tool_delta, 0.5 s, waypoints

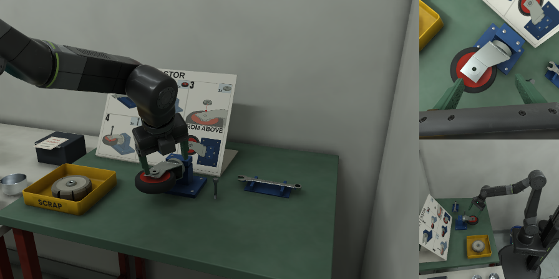R -104 392 818, 2 89 45, 90 -22 39, 87. Base. Camera 518, 0 38 92, 100 0 0

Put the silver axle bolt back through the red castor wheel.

R489560512523485395468 B500500500
